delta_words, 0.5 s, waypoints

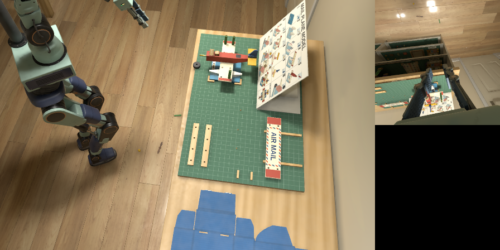R -211 1132 1202, 46 89 1, -3 0 100, 32. Base. Camera 2176, -1 87 50, 100 1 0

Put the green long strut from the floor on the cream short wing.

B529567499
